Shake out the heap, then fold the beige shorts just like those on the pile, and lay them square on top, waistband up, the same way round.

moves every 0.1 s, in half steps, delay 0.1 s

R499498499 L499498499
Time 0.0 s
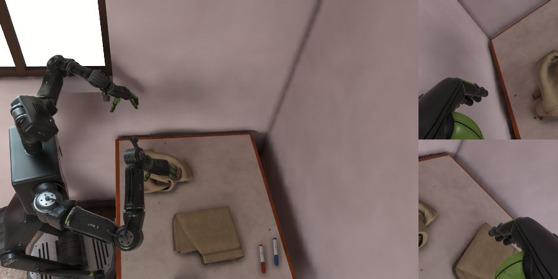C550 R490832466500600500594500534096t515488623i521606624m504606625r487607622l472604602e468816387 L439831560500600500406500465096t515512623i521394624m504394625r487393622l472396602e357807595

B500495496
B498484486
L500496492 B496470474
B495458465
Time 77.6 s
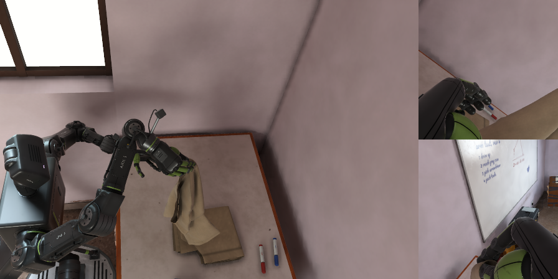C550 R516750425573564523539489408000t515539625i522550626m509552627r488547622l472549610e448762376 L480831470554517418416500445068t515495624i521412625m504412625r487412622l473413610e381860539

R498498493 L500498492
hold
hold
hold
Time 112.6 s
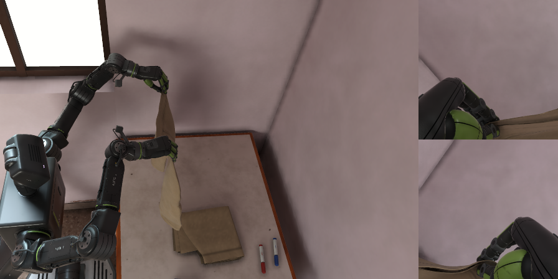C550 R500770451553582521576443530000t516539625i522550626m509551626r488547622l472549610e450764359 L486770532557582498418557503000t516461625i522449626m505451626r487453622l472451609e394803549

hold
hold
hold
hold
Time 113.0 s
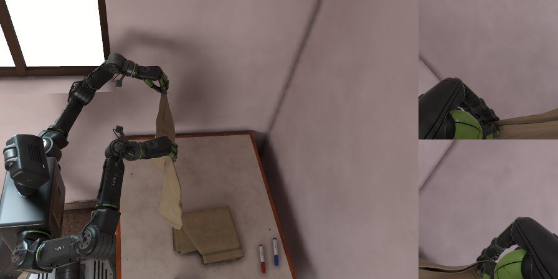C550 R500770451553582521576443530000t516539625i522550626m509551626r488547622l472549610e450764359 L486770532557582498418557503000t516461625i522449626m505451626r487453622l472451609e394803549

hold
hold
hold
hold
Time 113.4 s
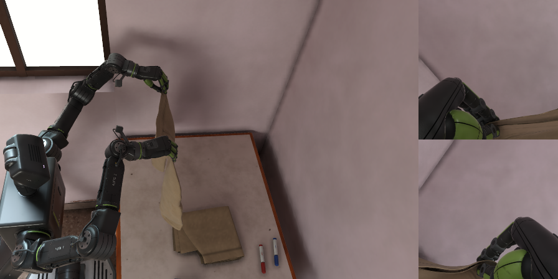C550 R500770451553582521576443530000t516539625i522550626m509551626r488547622l472549610e450764359 L486770532557582498418557503000t516461625i522449626m505451626r487453622l472451609e394803549

hold
hold
hold
hold
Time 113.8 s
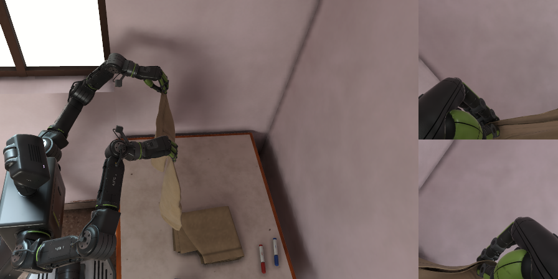C550 R500770451553582521576443530000t516539625i522550626m509551626r488547622l472549610e450764359 L486770532557582498418557503000t516461625i522449626m505451626r487453622l472451609e394803549

hold
hold
hold
hold
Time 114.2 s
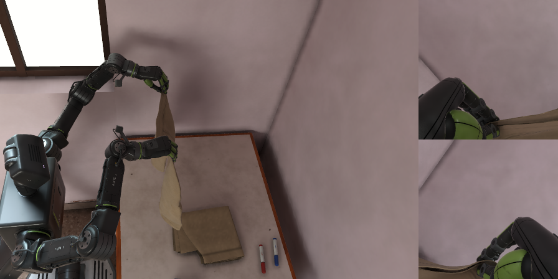C550 R500770451553582521576443530000t516539625i522550626m509551626r488547622l472549610e450764359 L486770532557582498418557503000t516461625i522449626m505451626r487453622l472451609e394803549

hold
hold
hold
hold
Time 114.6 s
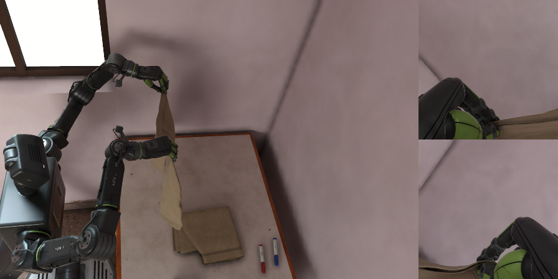C550 R500770451553582521576443530000t516539625i522550626m509551626r488547622l472549610e450764359 L486770532557582498418557503000t516461625i522449626m505451626r487453622l472451609e394803549

hold
hold
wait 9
R493498485497500509500 L491500489502500507500
R487500473495500514500 L487502479502500516500
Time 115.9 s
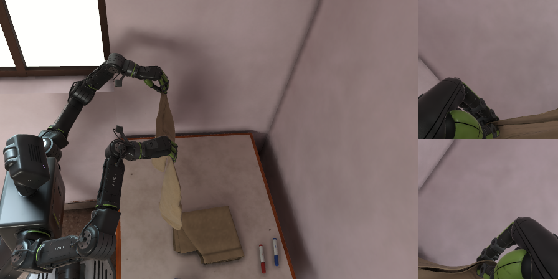C550 R500770451553582521576443530000t516539625i522550626m509551626r488547622l472549610e450764359 L486770532557582498418557503000t516461625i522449626m505451626r487453622l472451609e394803549

R487500468493502516500 L485502475502498518500
R487502468492502517500 L485502475502498518500
R487502471492502517500 L484502476500498517500
R487504473493502516500 L485502478500498517500
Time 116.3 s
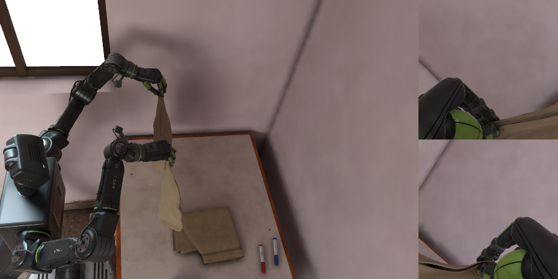C550 R497771446543589517583454532000t516539625i522551626m508551626r488547622l472549610e450764356 L483771528546589499411546503000t516461625i522449626m505451626r487453622l472451609e398800547

R485504472495502517500 L485504478502498518500
R487502471493502519500 L487504476502500518500
R487502471492502517500 L485502475502500518500
R490496473493502516500 L488496478500498517500
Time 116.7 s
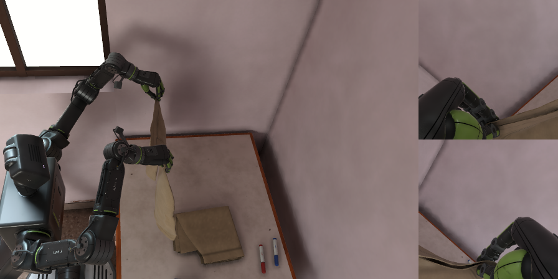C550 R494773440531594512589467532000t516539625i522551626m508551626r488547622l472549610e449764354 L480773523534594500406534502000t516461625i522449626m505451626r487453622l472451609e401796545

R510460484 L507458487500498511500e531456471
R523438497497500503500 L520436497e535446464
R494502497 L494502497e494500503
R457588492e512522456 L460590492
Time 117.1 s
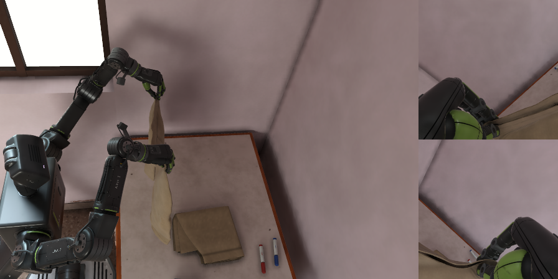C550 R496766437524597508591475532000t516539625i522551626m508551626r488547622l472549610e448762358 L481766521526597500403526501000t516461625i522449626m505451626r487453622l472451609e407788540

R453594491501500499500e512526453 L455596492
R496492496 L494494497
R540400502 L537400502
R537418499 L535416498
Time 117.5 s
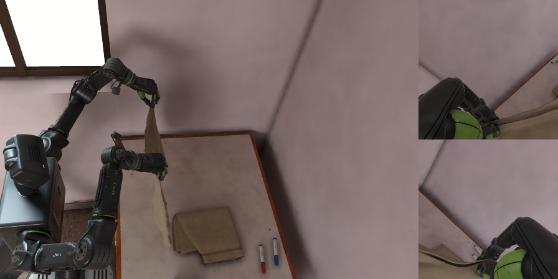C550 R490777437525597508591474532000t516539625i522551626m508551626r488547622l472549610e449764352 L476777521526596500404526501000t516461625i522449626m505451626r487453622l472451609e400796545

R491526492e503504489 L491526492
R450604491e512524450 L452606493
R463558495 L463560498
R511448503 L509450503
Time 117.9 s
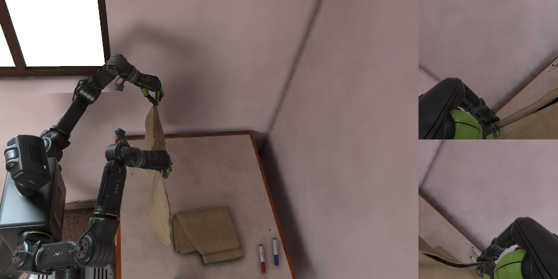C550 R491778436524597508591474532000t516539625i522551626m508551626r488547622l472549610e449764352 L477778520526597501403526501000t516461625i522449626m505451626r487453622l472451609e400796546

R547386503 L544386503
R524460495 L523458494
R474568489e509516467 L476568488e457548536
R447608488e512526450 L449610493e423576557
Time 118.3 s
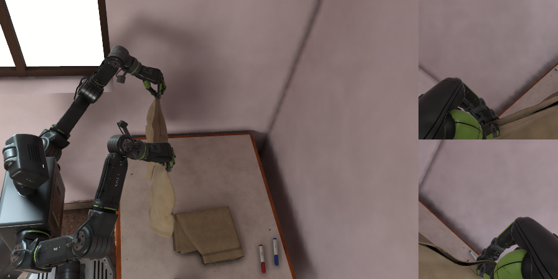C550 R495767437524597509591475532000t516539625i522551626m508551626r488547622l472549610e448762357 L481767521526597500403526501000t516461625i522449626m505451626r487453622l472451609e407789540

R470532496e502508483 L470534499
R509450503 L507452501
R521446498 L520448497
L513482493
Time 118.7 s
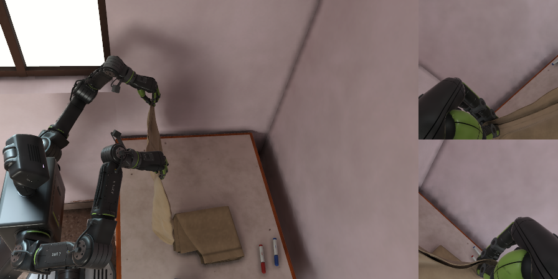C550 R490775437525597508591474532000t516539625i522551626m508551626r488547622l472549610e449764353 L476775521527596500404527501000t516461625i522449626m505451626r487453622l472451609e401795545

hold
hold
L492496500
hold
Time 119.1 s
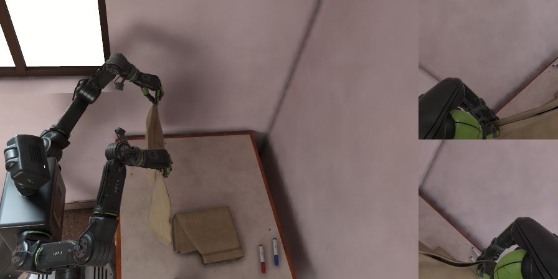C550 R493774436524597509591475532000t516539625i522551626m508551626r488547622l472549610e449763353 L479774520526597500403526501000t516461625i522449626m505451626r487453622l472451609e403793543

hold
R501498496
R501498496
hold
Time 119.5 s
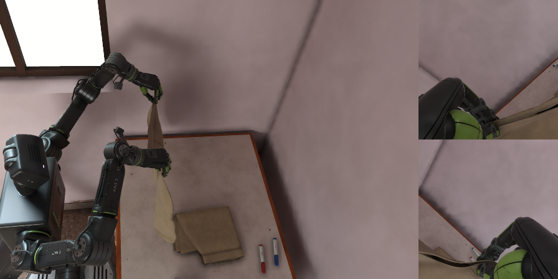C550 R492773437524597508591474532000t516539625i522551626m508551626r488547622l472549610e449763354 L478774521526597500403526501000t516461625i522449626m505451626r487453622l472451609e403793543

hold
hold
hold
hold
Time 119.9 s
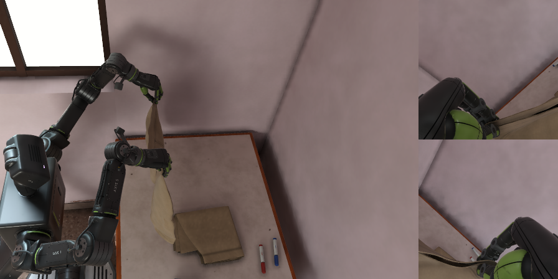C550 R492773437524597508591474532000t516539625i522551626m508551626r488547622l472549610e449763354 L478774521526597500403526501000t516461625i522449626m505451626r487453622l472451609e403793544

hold
hold
hold
hold
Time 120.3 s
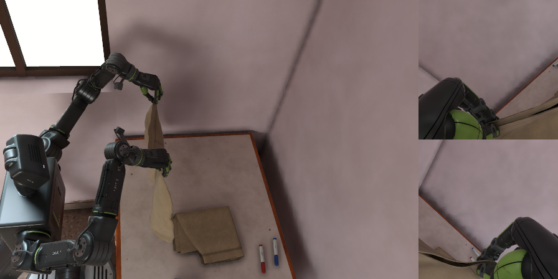C550 R492773437524597508591474532000t516539625i522551626m508551626r488547622l472549610e449763354 L478774521526597500403526501000t516461625i522449626m505451626r487453622l472451609e403793543

hold
hold
hold
B498500500
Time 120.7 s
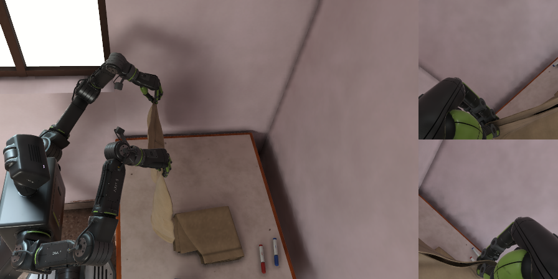C550 R492773437524597508591474532000t516539625i522551626m508551626r488547622l472549610e449763354 L478774521526597500403526501000t516461625i522449626m505451626r487453622l472451609e403793543

B488501500
B474503501
B460505501
B450506502
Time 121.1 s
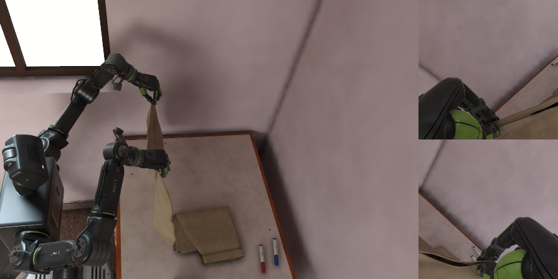C550 R489774436523597508591475533000t516539625i522551626m508551626r488547622l472549610e443763353 L475775520525597500403525501000t516461625i522449626m505451626r487453622l472451609e397793543

B444506502
B444506502
B449506502
B458505502
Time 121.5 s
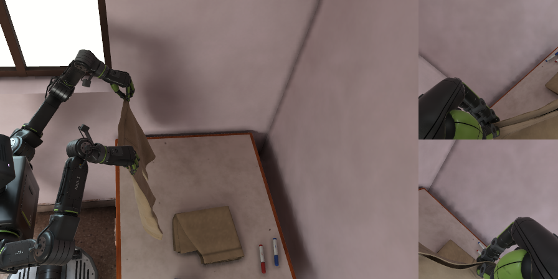C550 R461772436525596509591474533000t516539625i522551626m508551626r488547622l472549610e420763352 L446773520527596500404527500000t516461625i522449626m505451626r487453622l472451609e373793542

B471504501
B486502500
hold
hold
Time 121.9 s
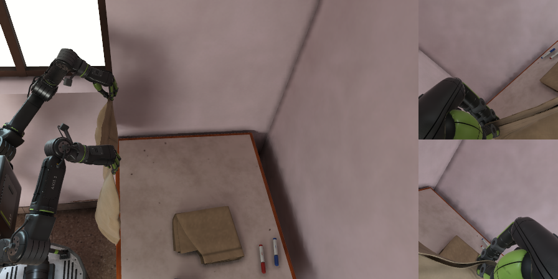C550 R448773436525597509591474533000t516539625i522551626m508551626r488547622l472549610e407763352 L433773519526596500404526500000t516461625i522449626m505451626r487453622l472451609e359793542

hold
hold
hold
hold
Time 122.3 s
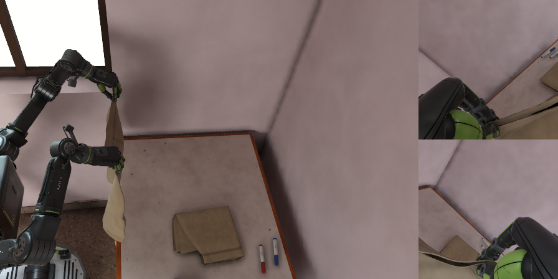C550 R451774436524597509591475533000t516539625i522551626m508551626r488547622l472549610e407763352 L436774520525597500403525500000t516461625i522449626m505451626r487453622l472451609e360793542

L494496497
hold
hold
R500498497
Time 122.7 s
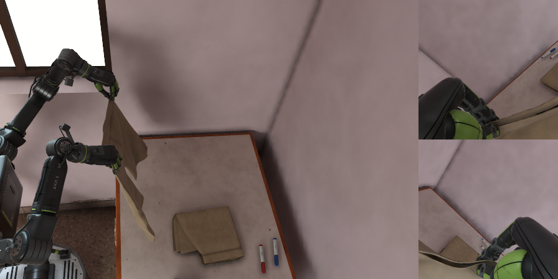C550 R449773436524597509591474533000t516539625i522551626m508551626r488547622l472549610e407763352 L434773520526597500403526500000t516461625i522449626m505451626r487453622l472451609e359793542

hold
R493494496
hold
hold
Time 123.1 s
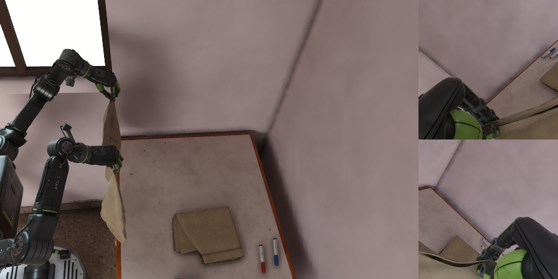C550 R450773436524597509591474533000t516539625i522551626m508551626r488547622l472549610e407763352 L435774520526597500403526500000t516461625i522449626m505451626r487453622l472451609e359793542

hold
hold
R476500491499502504500 L476500493500500503500
R453504485497502506500 L453502488500498506500
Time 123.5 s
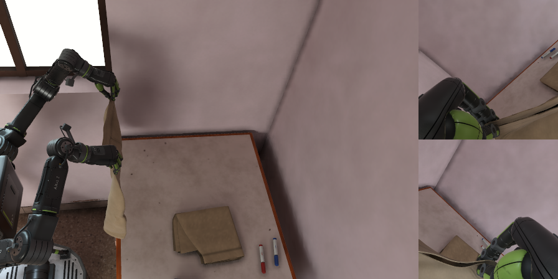C550 R450773436524597509591474533000t516539625i522551626m508551626r488547622l472549610e407763352 L435774520526597500403526500000t516461625i522449626m505451626r487453622l472451609e359793542

R442506483497502506500 L445504486500498508500
R444510483497502509500 L446508487500500508500
R452514484497502509500 L453514488500500508500
R460520487497502509500 L460520490499498510500
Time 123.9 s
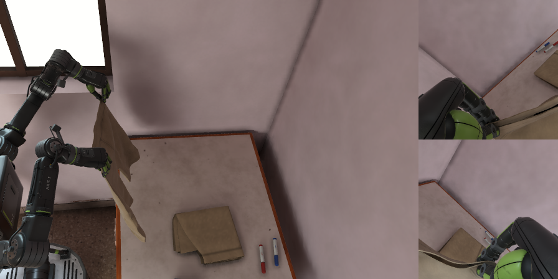C550 R439775433519598507592480532000t516539625i522551626m508551626r488547622l472549610e405762350 L424776518521598501402521499000t516461625i522449626m505451626r487453622l472451609e355794544

R464522488497502509500 L469522489499498510500
R469524489497502509500e497498494 L472524492500498508500
R477526492497502509500e498500496 L477524492500500508500
R484528493496502507500 L483526495500500508500
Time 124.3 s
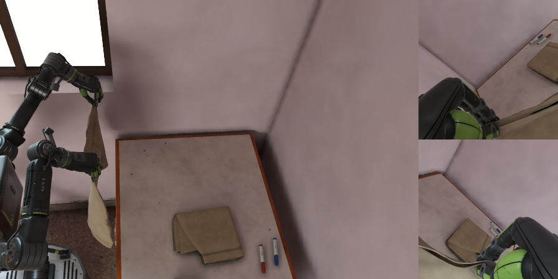C550 R431781431513599505594486531000t516539625i522551626m508551626r488547622l472549610e405762348 L417781516515599500401515498000t515461625i522449626m505451626r487453622l472451609e351797546

R491532495497502506500 L493532496500500506500
R497538497 L498538496500500503500
R500548497 L499546499
R498556496 L497554497
